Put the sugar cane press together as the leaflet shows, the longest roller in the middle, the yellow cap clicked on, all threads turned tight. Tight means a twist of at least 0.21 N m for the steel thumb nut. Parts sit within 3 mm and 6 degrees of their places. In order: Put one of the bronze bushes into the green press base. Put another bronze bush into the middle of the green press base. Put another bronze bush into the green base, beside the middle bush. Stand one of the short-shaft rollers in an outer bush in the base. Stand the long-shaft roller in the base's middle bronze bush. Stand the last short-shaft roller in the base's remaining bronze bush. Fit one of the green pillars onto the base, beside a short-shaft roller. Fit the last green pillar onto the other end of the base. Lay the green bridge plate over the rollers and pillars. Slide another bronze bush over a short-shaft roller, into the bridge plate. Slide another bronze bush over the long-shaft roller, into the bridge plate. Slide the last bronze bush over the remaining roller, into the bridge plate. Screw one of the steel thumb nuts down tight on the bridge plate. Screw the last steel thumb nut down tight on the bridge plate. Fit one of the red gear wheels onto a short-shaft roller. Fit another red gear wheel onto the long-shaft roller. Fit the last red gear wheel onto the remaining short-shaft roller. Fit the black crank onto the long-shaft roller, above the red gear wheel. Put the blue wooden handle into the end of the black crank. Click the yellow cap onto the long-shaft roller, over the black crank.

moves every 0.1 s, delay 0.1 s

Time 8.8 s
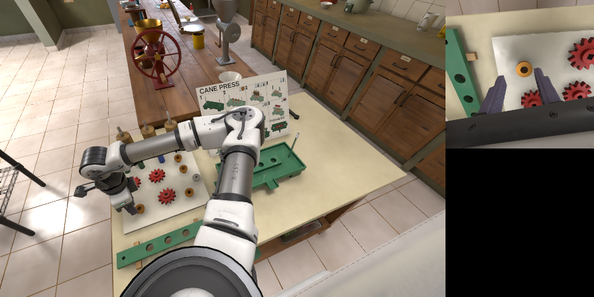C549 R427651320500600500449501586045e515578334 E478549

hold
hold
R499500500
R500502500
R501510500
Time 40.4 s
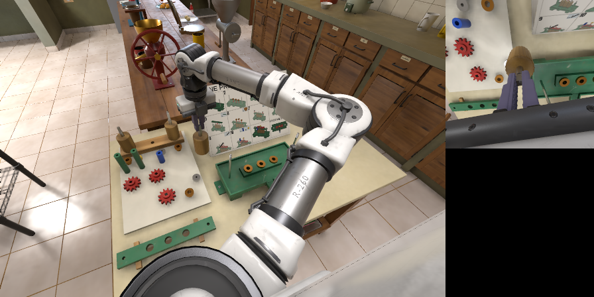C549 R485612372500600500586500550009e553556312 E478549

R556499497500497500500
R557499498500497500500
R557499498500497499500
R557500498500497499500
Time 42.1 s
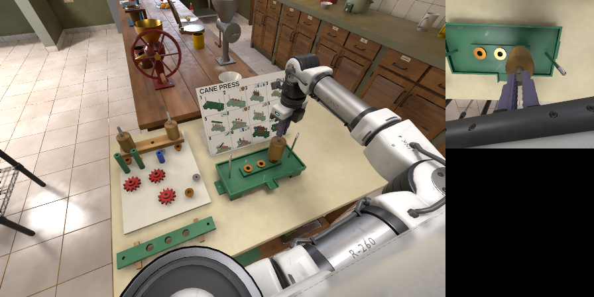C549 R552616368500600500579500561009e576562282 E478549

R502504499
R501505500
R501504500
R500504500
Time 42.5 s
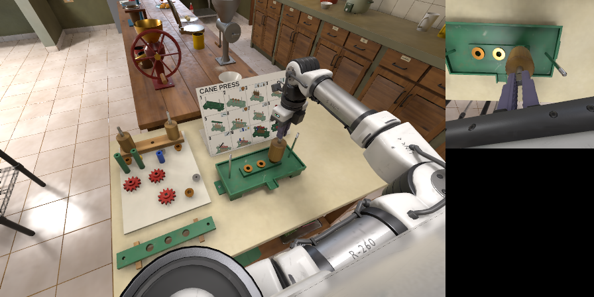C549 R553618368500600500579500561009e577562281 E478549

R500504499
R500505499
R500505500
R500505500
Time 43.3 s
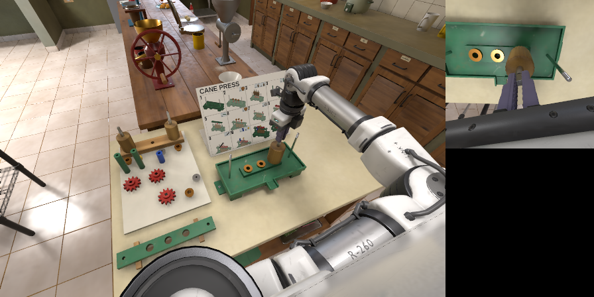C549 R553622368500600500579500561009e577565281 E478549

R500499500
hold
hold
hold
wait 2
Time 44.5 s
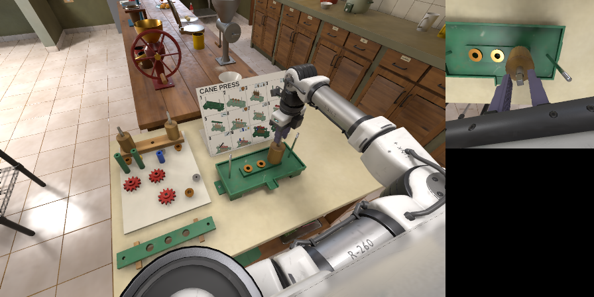C549 R553622368500600500579500561026e577565281 E478549

hold
R500491500
R498480500
R485474505500501500500
R468476512500502500500
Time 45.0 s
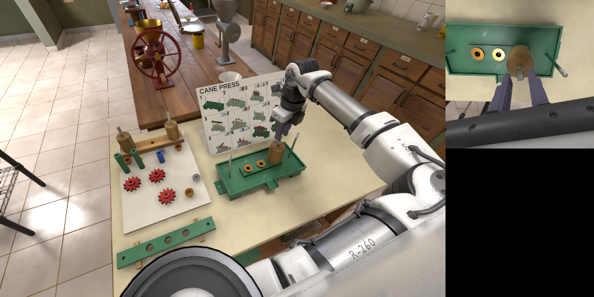C549 R552617368500600500579500561026e577563281 E478549

R455482518500503500500
R449487519500504500500
R448489519500504500500
R448490519500504500500
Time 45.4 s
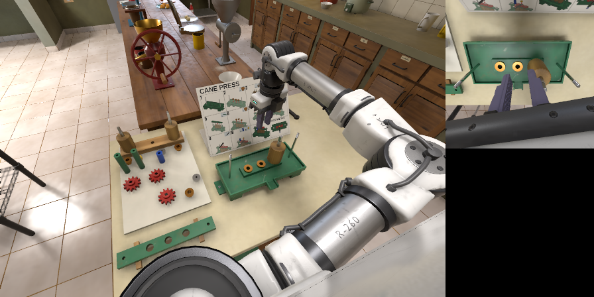C549 R534610375500600500582500557026e571558291 E478549

R447491520500503500500
R447492520500503500500
R447494520501504500500
R448496520501504501500
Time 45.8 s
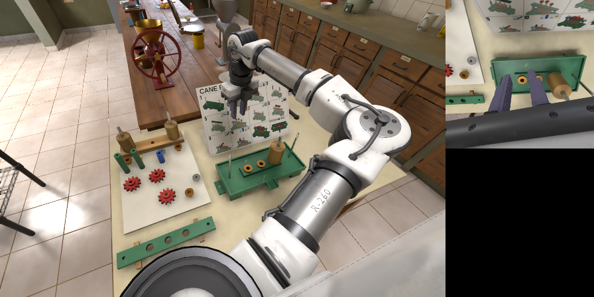C549 R513607383500600500585500553026e560555305 E478549

R447499520500504501500
R447502520500504500500
R447505520500504500500
R448507520501503500500
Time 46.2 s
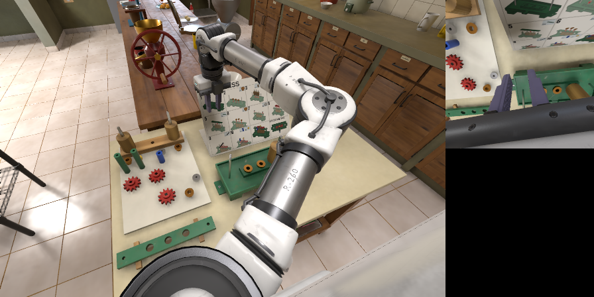C549 R491607392500600500588500548026e546554318 E478549

R449510520500503500500
R448512520500504500500
R448512520501504501500
R448512520501504501500
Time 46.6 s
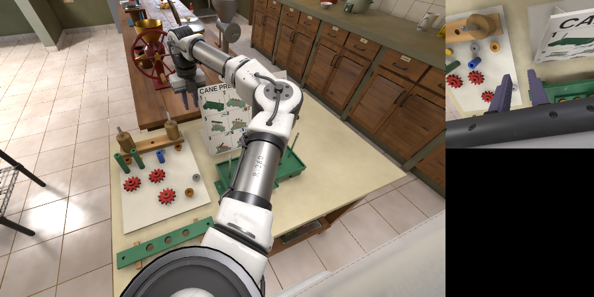C549 R470611400500600499590500543026e527556328 E478549

R450512519501503500500
R452514518500503500500
R462513515501503500500
R473512511
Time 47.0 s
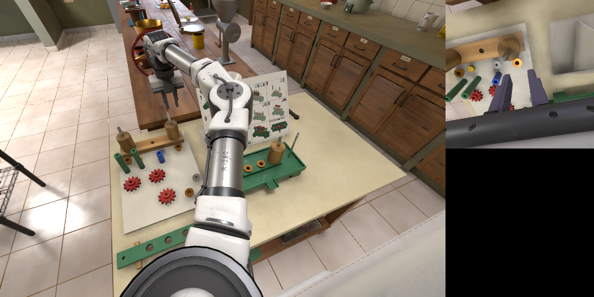C549 R450616408500600499592500539026e506560335 E478549

R486508507501501500500
hold
hold
hold
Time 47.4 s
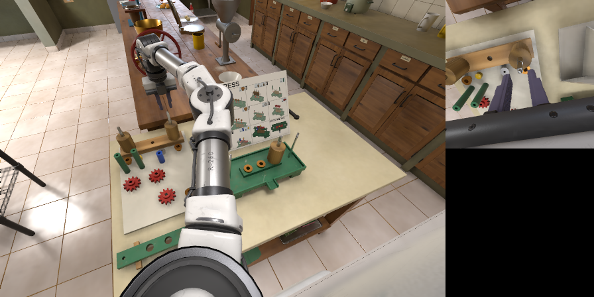C549 R445619410501600500593499538026e496563336 E478549

hold
R500509500499501501500
R500519501
R500527501499501500500
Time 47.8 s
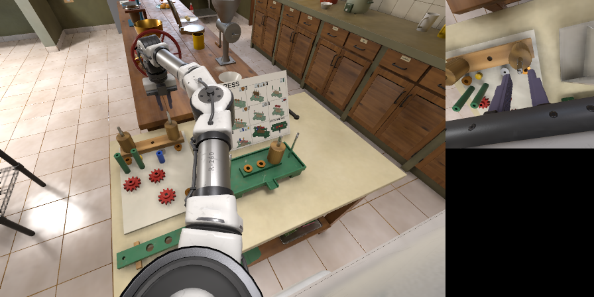C549 R445621410500600500593500537026e496564336 E478549

R499528501
R499524500
R500518500
R501509500
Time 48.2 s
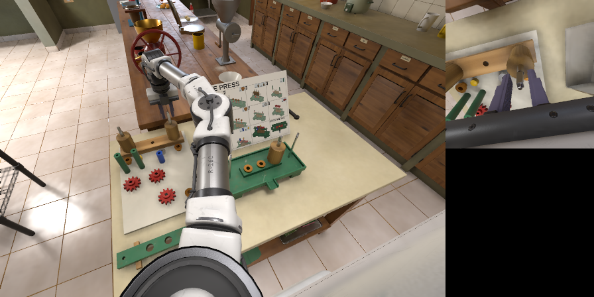C549 R444631410500600499593500537026e496569336 E478549

hold
R500500500
hold
R499500500500500500474
R500500500
hold
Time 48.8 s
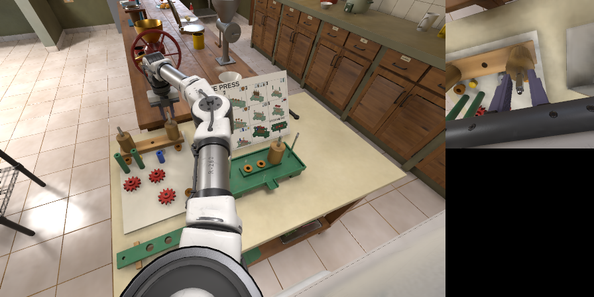C549 R444633410500600499593500537026e496570336 E478549

hold
hold
hold
R500498500
R500488500
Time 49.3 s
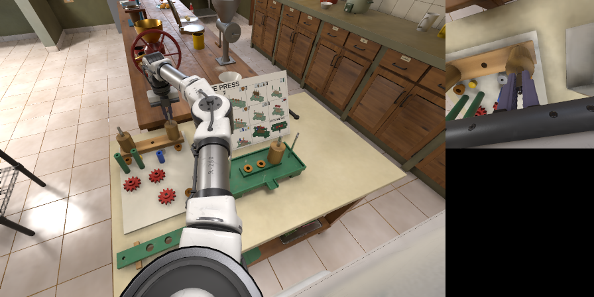C549 R445633410500600500593500537009e496570336 E478549

R501475497
R511467485
R523466471
R533473460
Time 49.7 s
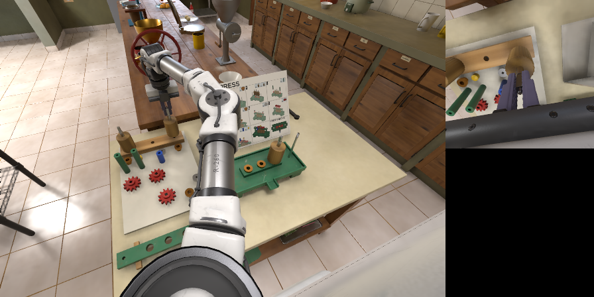C549 R447624406500600500593500537009e500566336 E478549

R535479456
R538484455e561490480
R540485457e557492477
R545488461499499500500e554492473
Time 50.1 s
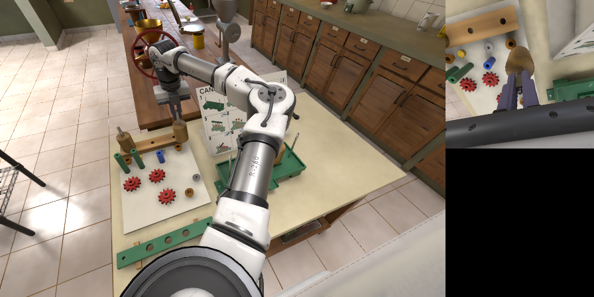C549 R461616389500600500593500536009e525559329 E478549

R549491465
R553493471
R555495476500500499500
R557497481
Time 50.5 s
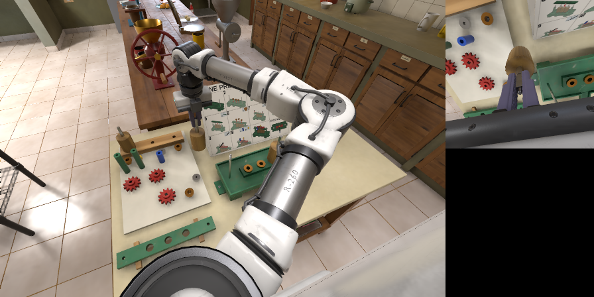C549 R481612376499600499593501537009e546556318 E478549

R558499484
R559500486
R559500487500499500500
R559500487
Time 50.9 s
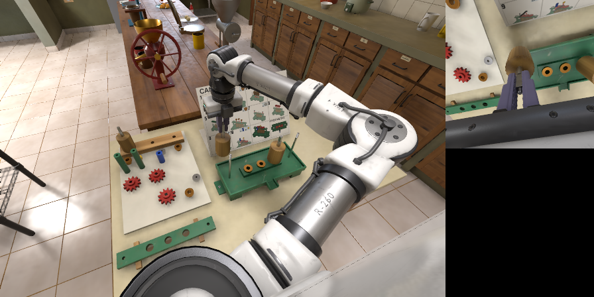C549 R505613369500600500593500537009e562556303 E478549

R558500487
R557501487
R553503488
R541506490
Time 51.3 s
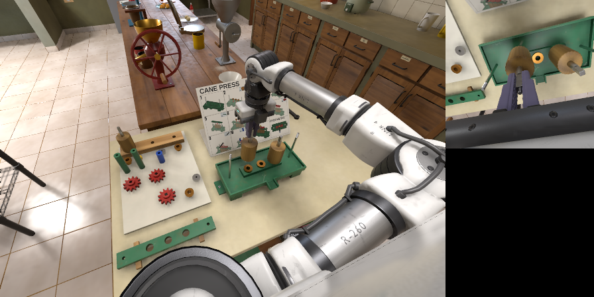C549 R528613364500600500592500538009e573557288 E478549

R527508494
R513506497
hold
hold
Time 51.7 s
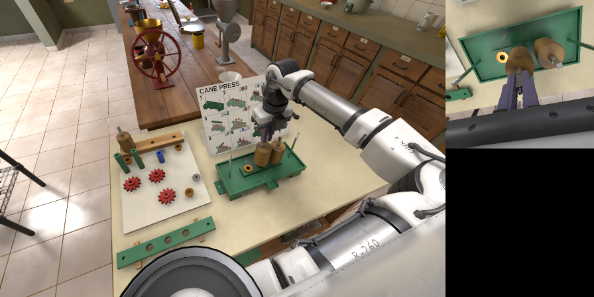C549 R538616362500600500592500538009e577559280 E478549

hold
R501498501
R502499502
R503500503
R502502502
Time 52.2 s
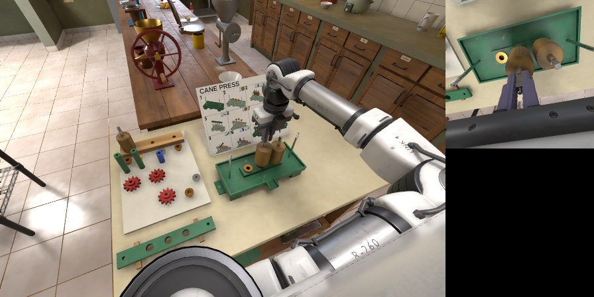C549 R539616362500600500592500538009e576559280 E478549

R501503501501500500500
R500504500
R500505500
R500505500
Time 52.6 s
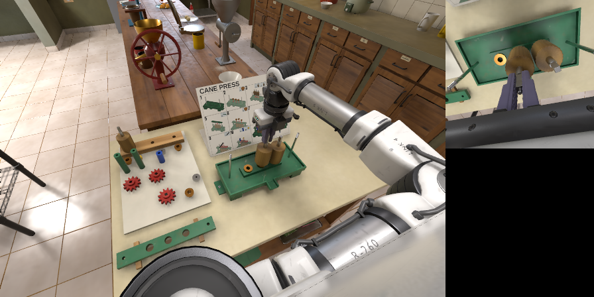C549 R539618363500600500592500538009e577560280 E478549

R500505500
R500504500
R500504500
R500505500
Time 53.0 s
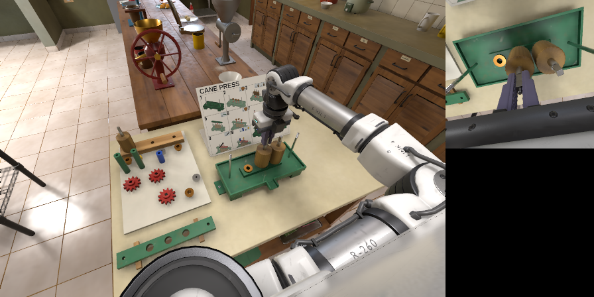C549 R539621363500600500592500538009e577562280 E478549

hold
hold
R500500500500500500517
hold
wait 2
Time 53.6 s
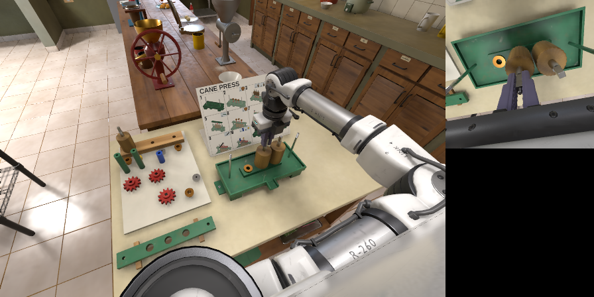C549 R539622363500600500592500538009e577562281 E478549

hold
hold
hold
R500492500
R500481500
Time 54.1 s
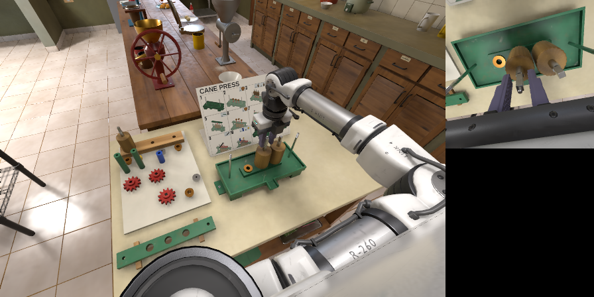C549 R539622363500600500592500538026e577562281 E478549

R496468500
R488460501
R473467505
R457482509
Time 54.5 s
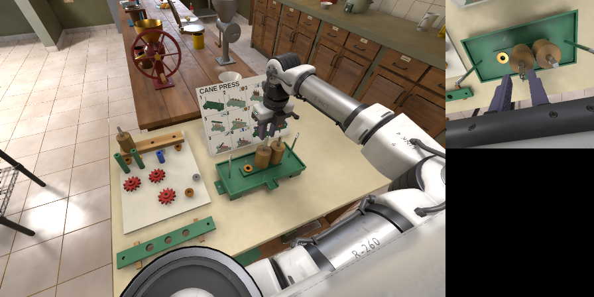C549 R537611363500600501593500538026e576557281 E478549

R447496511
R445503511
R445506511e479503534
R445507511
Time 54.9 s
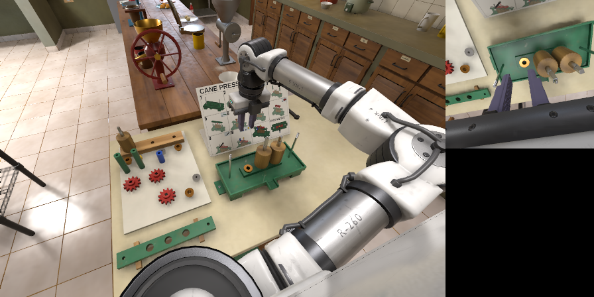C549 R518607367500600500592500538026e569553293 E478549

R445507511
R446507511
R446506511
R445507511
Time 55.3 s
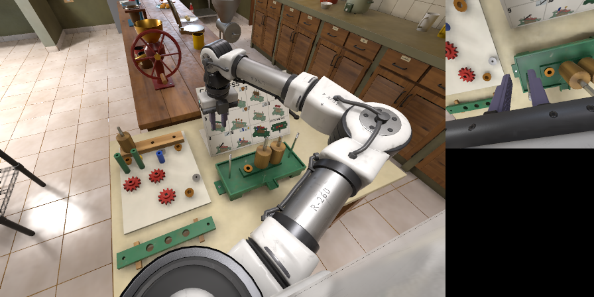C549 R496610372500600500592500538026e558554307 E478549

R445507511
R445507510
R445506510
R445507511500500501500
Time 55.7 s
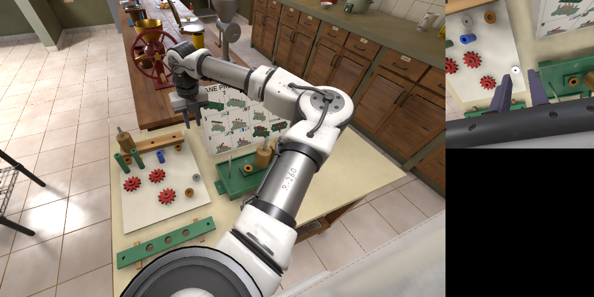C549 R473613376501600500592499538026e543555319 E478549

R445507511
R446506511
R446506511
R446506511
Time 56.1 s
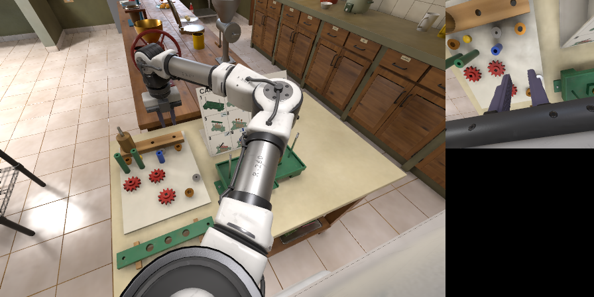C549 R451615381500600500592500538026e525556329 E478549

R445507511
R445507511
R445506511
R445506511501501501500
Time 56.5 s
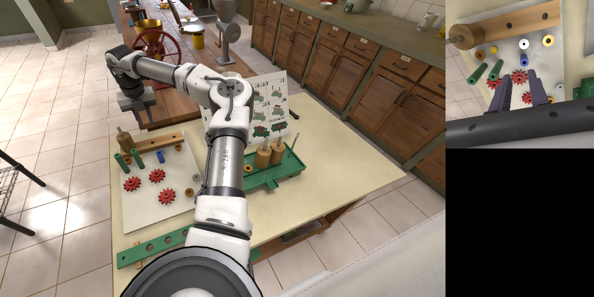C549 R428618385500600500593500538026e503559335 E478549

R447507510
R449508510
R457509509
R469509507
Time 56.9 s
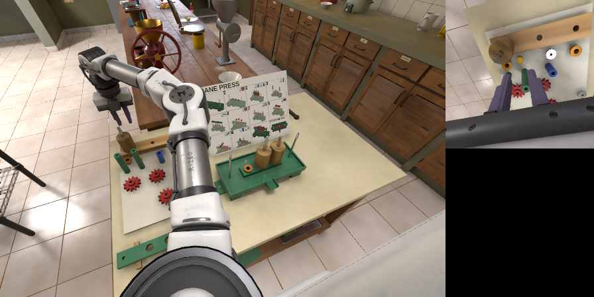C549 R407621390500600500593500537026e478563334 E478549

R483507504
hold
hold
hold
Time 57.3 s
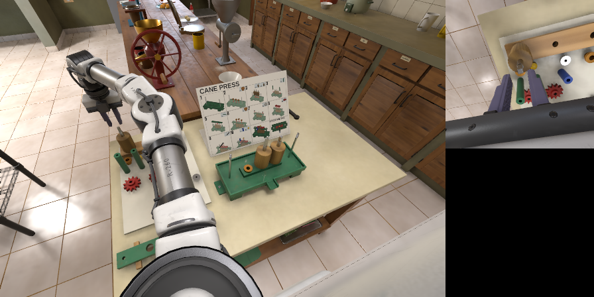C549 R398624391500600501593500537026e466566331 E478549

R500510501499500500500
R500520502498499500500
R500523501
R500518501
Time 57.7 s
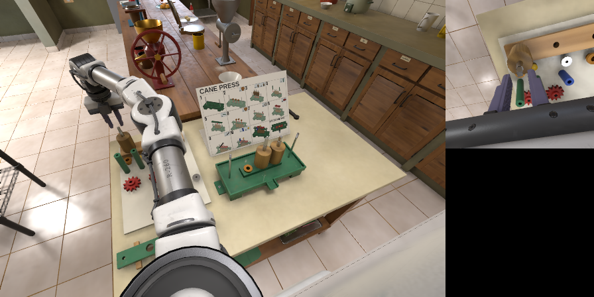C549 R398628392500600499593500538026e465568331 E478549

R500510500
R500504500
hold
hold
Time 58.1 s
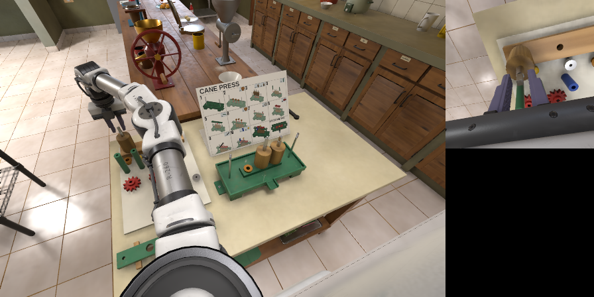C549 R398633392500600499592500538026e465570331 E478549

R500500500500500500474
hold
hold
hold
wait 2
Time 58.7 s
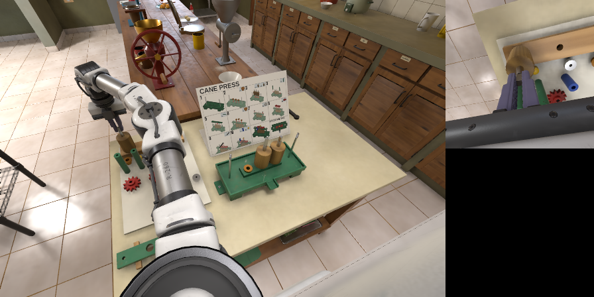C549 R398633392500600499592500538009e465570331 E478549

R500493500
R500481500
R510470501
R528466503501498500500
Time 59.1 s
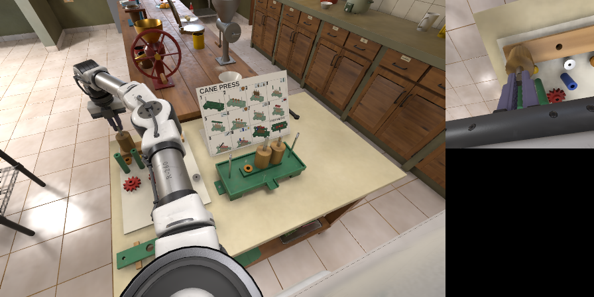C549 R398630392500600499592500538009e465569331 E478549

R546471505501497500500
R555478506500497500500
R559484505500497500500
R559486504500497500500
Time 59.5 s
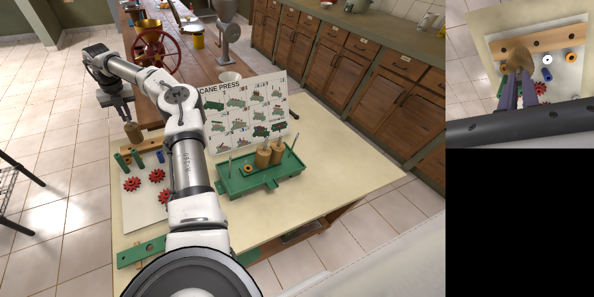C549 R414619393500600500591500541009e482562335 E478549

R559487502500497500500
R559488499500497500500
R559490495500496500500
R559492490500497500500
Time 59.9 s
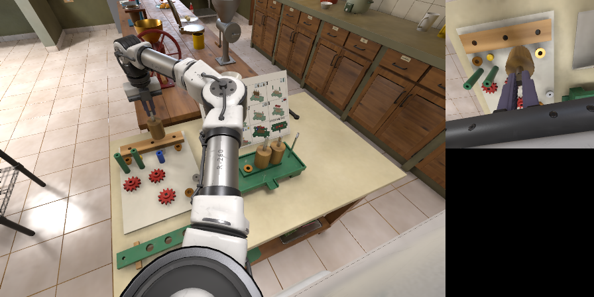C549 R438614394500600500589500545009e505558334 E478549

R558494485500497499500
R557496481500497499500e554499481
R555498477499496500500e553502478
R554500475499497500500e551499474
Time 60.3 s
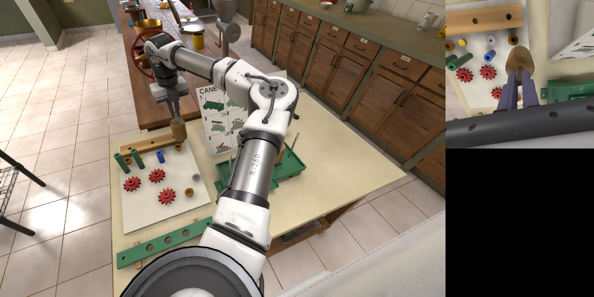C549 R461612389500600500587500549009e528556328 E478549

R554500473500497500500e549497470
R554500473500497500500
R553500473500496500500
R553500473500497500500
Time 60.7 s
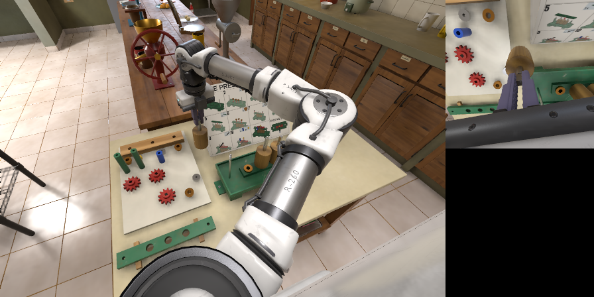C549 R483612378500600500585500553009e549556315 E478549

R553500473500497500500
R554500473499497499500
R553500473499497499500
R551502474500497500500
